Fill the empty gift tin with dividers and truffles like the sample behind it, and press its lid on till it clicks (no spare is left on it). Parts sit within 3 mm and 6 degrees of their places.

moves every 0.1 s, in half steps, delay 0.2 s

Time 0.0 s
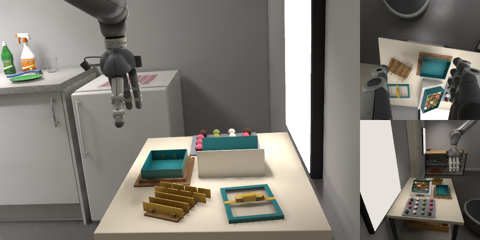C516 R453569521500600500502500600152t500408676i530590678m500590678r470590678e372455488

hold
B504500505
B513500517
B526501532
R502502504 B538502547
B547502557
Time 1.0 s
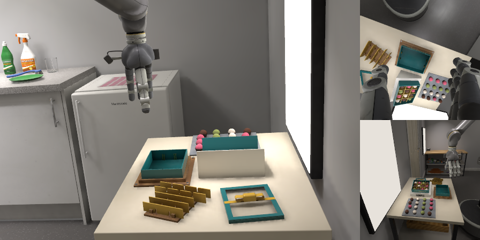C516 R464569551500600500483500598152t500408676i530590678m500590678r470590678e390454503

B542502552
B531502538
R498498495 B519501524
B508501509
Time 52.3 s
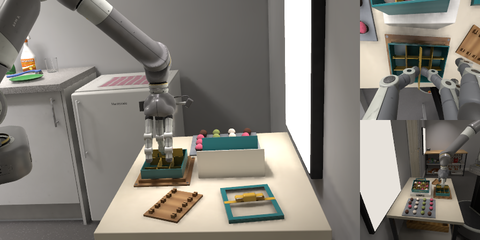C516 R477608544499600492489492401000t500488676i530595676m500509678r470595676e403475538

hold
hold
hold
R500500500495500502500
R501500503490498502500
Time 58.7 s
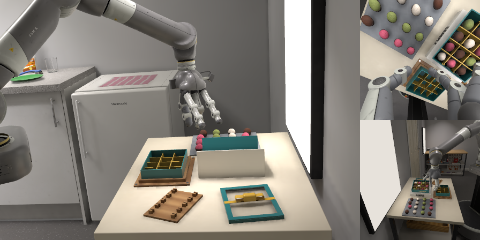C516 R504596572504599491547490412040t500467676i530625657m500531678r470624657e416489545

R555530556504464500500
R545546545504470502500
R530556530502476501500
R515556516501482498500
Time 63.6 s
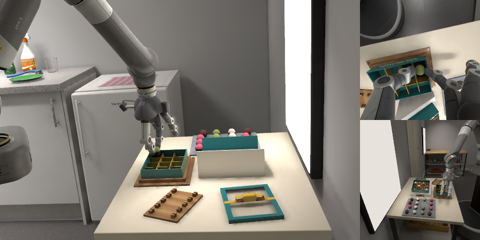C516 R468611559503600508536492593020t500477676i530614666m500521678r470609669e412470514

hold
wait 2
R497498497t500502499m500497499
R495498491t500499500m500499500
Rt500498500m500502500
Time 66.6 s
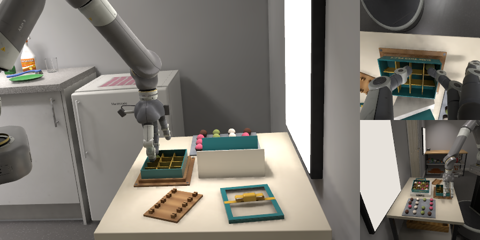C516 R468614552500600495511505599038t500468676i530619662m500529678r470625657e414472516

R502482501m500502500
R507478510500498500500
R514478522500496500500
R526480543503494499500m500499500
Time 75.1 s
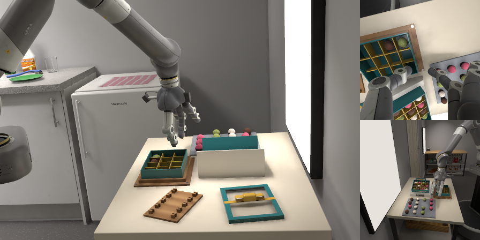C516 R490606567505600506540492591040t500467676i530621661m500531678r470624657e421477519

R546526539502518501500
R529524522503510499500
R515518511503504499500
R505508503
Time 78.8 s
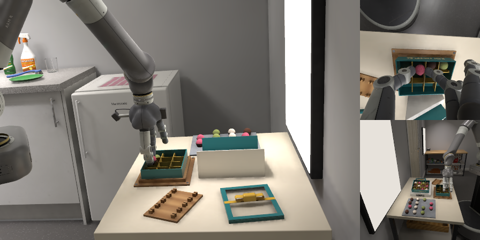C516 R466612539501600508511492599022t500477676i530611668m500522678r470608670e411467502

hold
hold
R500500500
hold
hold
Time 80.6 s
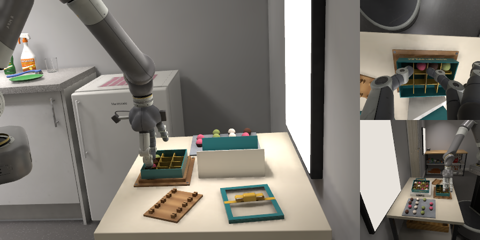C516 R466612539501600507513493599034t500470677i530624658m500528678r470622659e411467502

R492486498492546503500
R490494498491552505500
R491498496491554505500
R489500495491554505500
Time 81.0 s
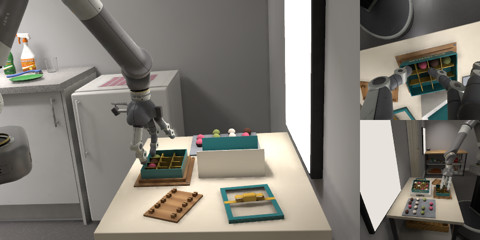C516 R464609538501600503543497590039t500468676i530624658m500530678r470625657e407465505

R487506494493546506500
R487514494496534505500
R491516496498520504500
R492512498499508502500
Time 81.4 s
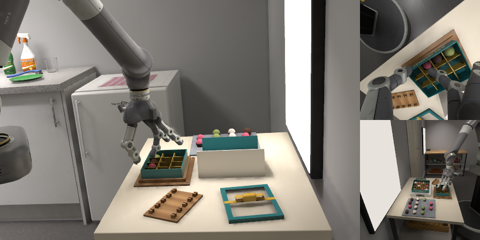C516 R462610537497600497573504568039t500467676i530624658m500530678r470625657e406465510

R496506498500504500500
hold
hold
hold
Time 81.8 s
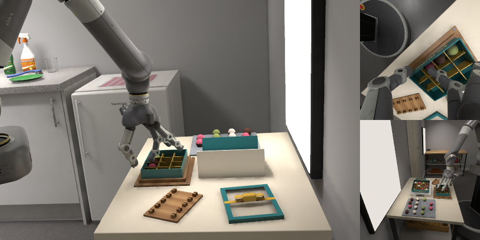C516 R460612536496600497578505562039t500467676i530624658m500530678r470625657e407466511

R500504500
R500508500
R500508500
R500506500
R502504496
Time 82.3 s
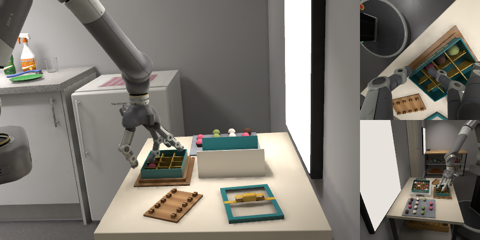C516 R460613536496600497578505562039t500467676i530624658m500530678r470625657e408467511

R503504495m500501500
R502502496
R501500498
R500492500
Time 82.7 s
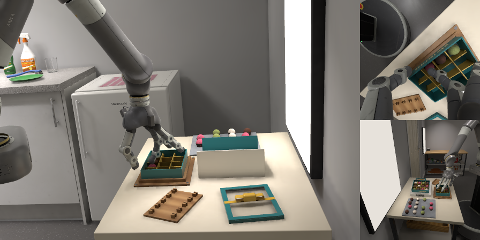C516 R461614536496600497578505562039t500467676i530624658m500530678r470625657e408467511

R500482500m500502500
R500472500498496499500m500501500
R502464501498492499500
R513452506500486500500m500499500
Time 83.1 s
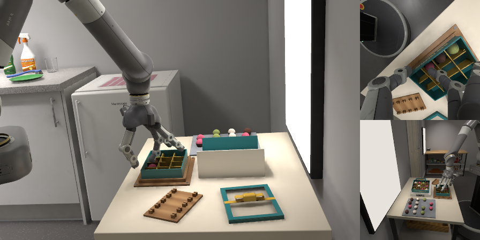C516 R461612535496600497578505562040t500467676i530624658m500531678r470625657e407466511

R528444515501476498500
R547452526501466498500
R565464537501458498500
R577480542501452498500
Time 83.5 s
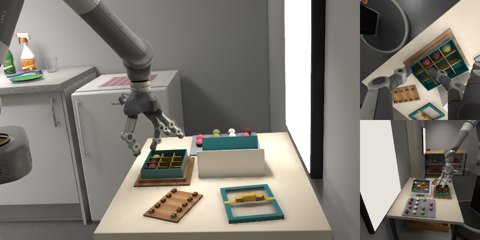C516 R464601537498600497570504571040t500467676i530624658m500531678r470625657e402463508

R583492545502450496500
R583498545504448495500
R581500544504448495500
R579500543504448495500
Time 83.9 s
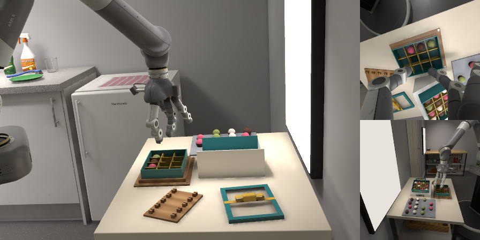C516 R480596546500600497541503591039t500467676i530624658m500530678r470625657e410468510

R579502543504446495500
R579502543503446497500
R579500543505446498500
R582500542505446498500
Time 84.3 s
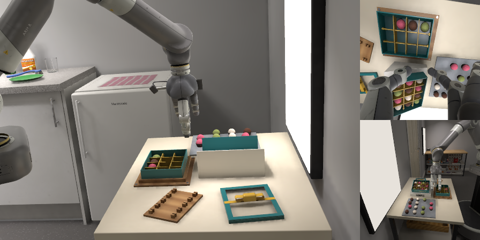C516 R498596556503600501500499600039t500467676i530624658m500530678r470625657e423477512

R580500541505448498500
R577504542505452498500
R576508542505454498500
R570520539505456498500
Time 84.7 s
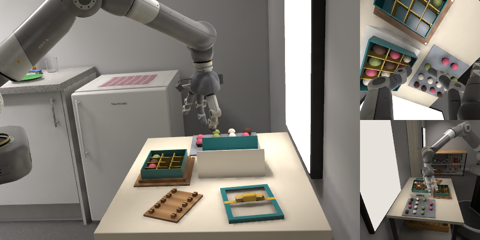C516 R514596565502600505464497593039t500467676i530624658m500530678r470625657e437491514

R564536534505458498500
R548550524503464499500
R530558516503470499500
R515550507503480497500
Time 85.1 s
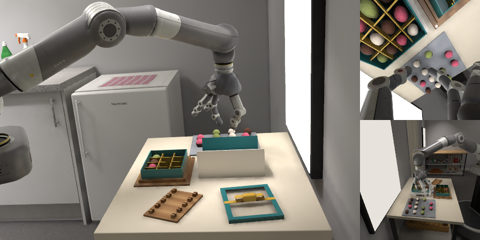C516 R532601575499600509431493572039t500467676i530624658m500530678r470625657e448512520

R505534503502488496500
R502518501501494498500
hold
hold
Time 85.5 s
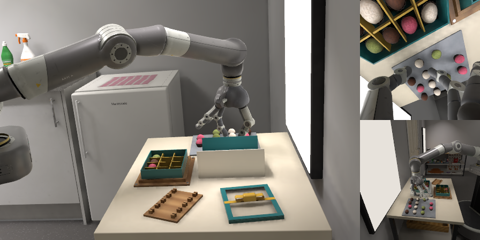C516 R536612577498599510420492559039t500467676i530624658m500530678r470625657e452525523

hold
hold
R500502500
R498512499t500504500m500495500
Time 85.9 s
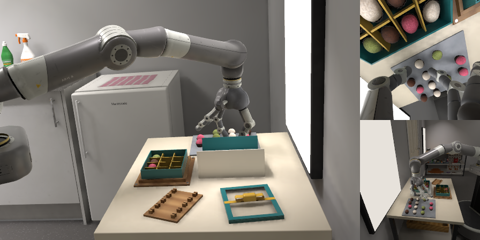C516 R536612577498599510419492558039t500467676i530624658m500530678r470625657e452525523

R498526499
R500530500t500504500m500495500
R500528500t500504500m500495500
R500516500t500504500m500495500
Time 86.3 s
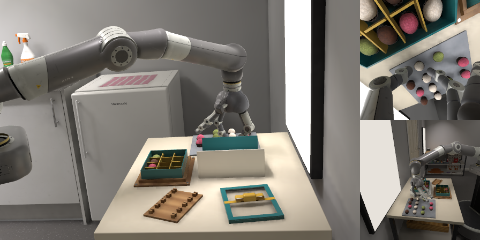C516 R535616577498599510419492558033t500470676i530624658m500526678r470625657e452526523

R498506499t500504500m500495500
Rt500504500m500495500
Rt500501500m500498500
Rt500502499i500498502m500495498r500497502
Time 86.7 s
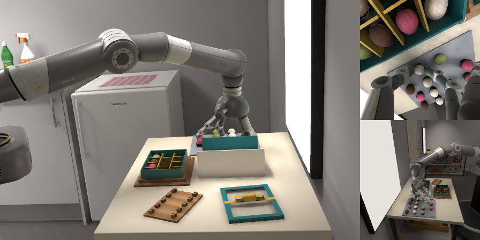C516 R535619577498599510419492558024t500474676i530624658m500522678r470625657e453528523

R500498500i500495504r500495505
R500488500t500504499i500494505m500494498r500494505
R500472500i500494505r500492506
R501450498i500493505r500492506
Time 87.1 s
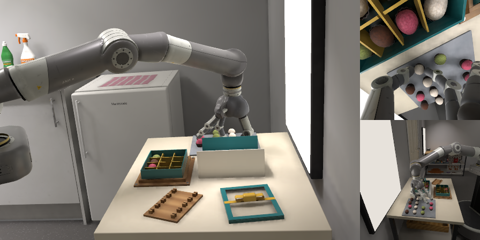C516 R535619577498599510419492558023t500474676i530622659m500520678r470622660e453527523

R495434496500498500500r500493505
R478428485500494500500i500496503r500494504
R460434473499494502500i500495503
R443454461499494502500
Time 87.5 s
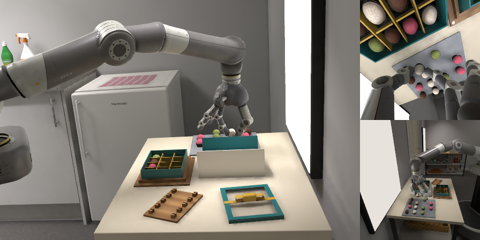C516 R534607576498599510418493557022t500474676i530613666m500520678r470612667e451522522

R432476456500492500500
R422488449502492501500
R416492443501492503500
R412498442499492502500
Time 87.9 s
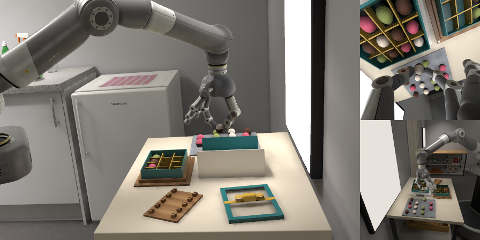C516 R521599567498599510415493553022t500474676i530609669m500520678r470609669e444501512

R412500442499492502500
R411500441498490504500
R412500442498490504500
R412500442499492502500
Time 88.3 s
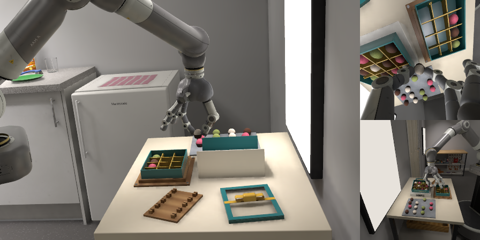C516 R502598554498599510412493547022t500475676i530608669m500520678r470609669e433483501

R412500442499492502500
R413502440499492502500
R414506443499492502500
R424520450499492502500
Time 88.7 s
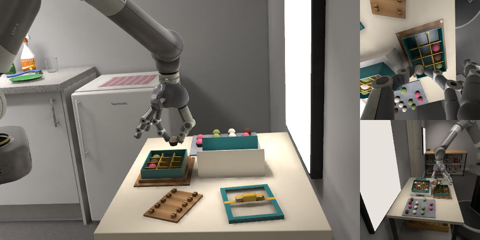C516 R485598542497599510409493542022t500475676i530608669m500520678r470609669e419471493

R441536462501494503500
R463546474500496504500
R482548487
R493540497
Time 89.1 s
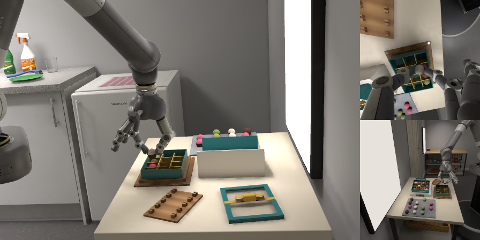C516 R467604531496599510407493536022t500475676i530609669m500520678r470609669e409465488

R496526498
R500510500
R500502500
hold
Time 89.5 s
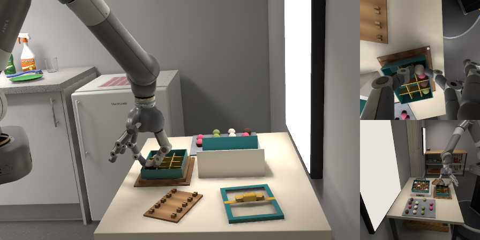C516 R465612529495599510407492536022t500475676i530609669m500520678r470609669e414468488

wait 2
R503498497t500503499m500497499r500499501
R507498494t500501500m500499500r500499500
Rt500499500m500501500r500500499
Rt500498500m500501500r500501499
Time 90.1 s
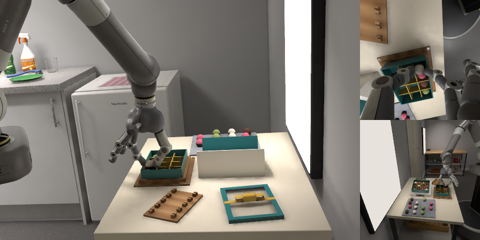C516 R466611529495599509407492536022t500475676i530609669m500520678r470609669e414468488

hold
Rt500499500i500505497m500502500r500505497
Rt500501500i500510493r500509494
Rt500501500i500512491m500502500r500510493
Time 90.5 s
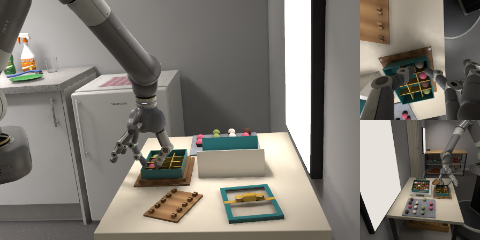C516 R466611529495599509407492536025t500473676i530609669m500521678r470609668e415469487

R500500500499498497500t500497500i500510492m500505500r500510493
R507500499495490496500t500494500i500507494m500507500r500507494
R516500499493482492500
R523502498490474489500i500503498m500504500r500502498
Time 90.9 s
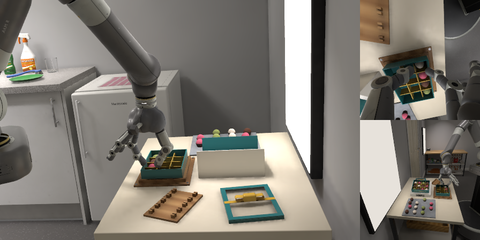C516 R467611529496599509407493535028t500473676i530620661m500524678r470620661e414468488

R525502498488470488500
R521502498492476490500r500501499
R513502500494484493500
hold
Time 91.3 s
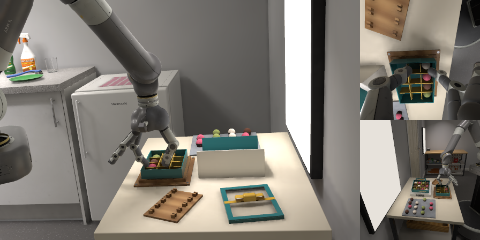C516 R471612528502600502402501518039t500468676i530625656m500530678r470624657e415469491

R502500501
hold
hold
R500504500
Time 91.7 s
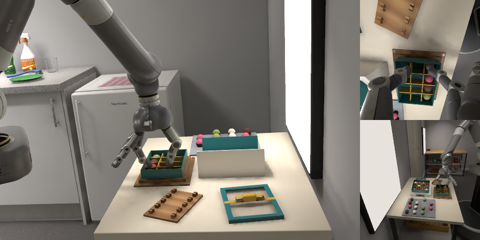C516 R473612528505600500401505510039t500468676i530625657m500530678r470624657e415469492

R500508500
R500508500
R500506500
R497504503
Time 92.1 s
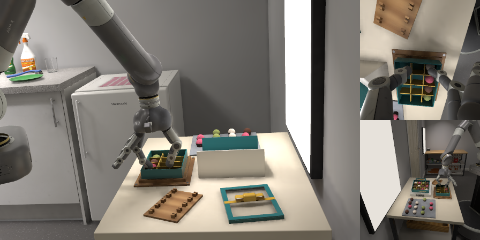C516 R473613528505600500401505511039t500468676i530625657m500531678r470624657e416469492

R495502506
hold
R499500502
R500492500m500502501
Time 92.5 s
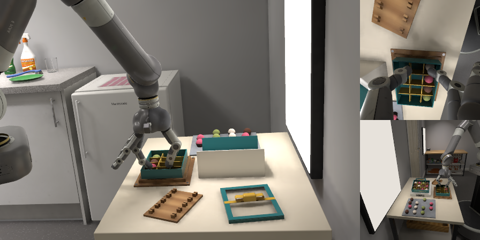C516 R472614529505600500401505511038t500468676i530625657m500529678r470624657e416469493

R500482500
R498470499m500501500
R500462500
R502444501503504499500
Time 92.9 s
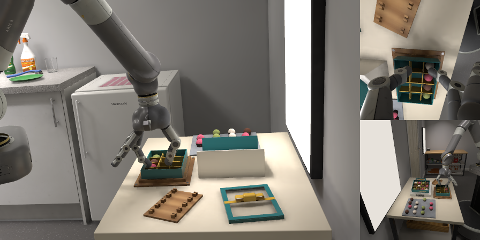C516 R472611529505600500401505511040t500468676i530625657m500531678r470624657e415469492

R507426503504508500500
R523424513504510502500m500499500
R543436526505512503500
R565460541507514503500
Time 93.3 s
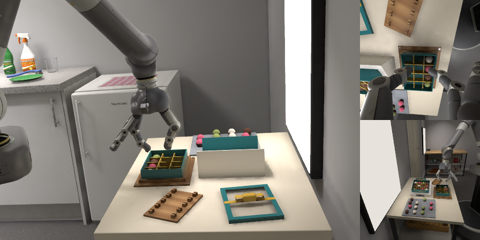C516 R473599529506600501401505514040t500468676i530625657m500531678r470624657e406464491

R579478548507516503500
R587492551508516502500
R588498554509516500500
R588500554509516500500
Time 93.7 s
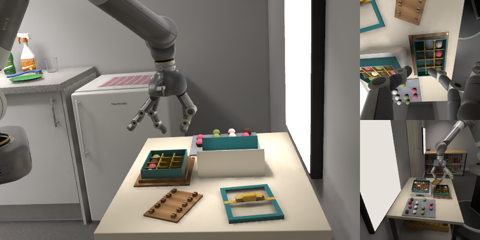C516 R489589539503600506404502526039t500468676i530625657m500530678r470624657e412467492

R589502555509518500500
R588502554508518497500
R586500553508518497500
R586500553510518498500
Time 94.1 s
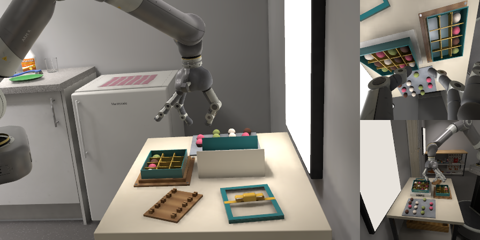C516 R508589551503599512408499539039t500468676i530625657m500530678r470624657e427477496

R589502555510518498500
R588502554508518497500
R586504553509516495500
R580514550509514495500
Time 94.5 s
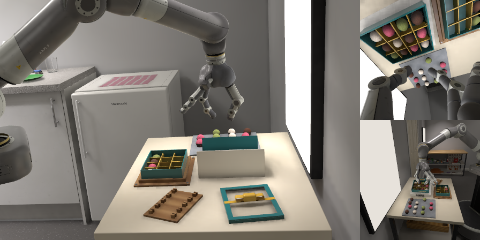C516 R528589563506598517414496551039t500468676i530625657m500530678r470624657e440491503

R575526543508514497500
R558548536506514496500
R541568526507514494500
R523576513507512494500
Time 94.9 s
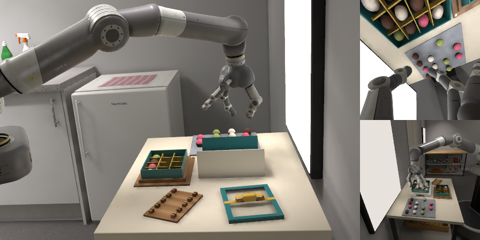C516 R543591573508597522420494559039t500468676i530625657m500530678r470624657e450511514

R510576502506508496500
R503558499503504497500
R500536500
R498516499501502498500
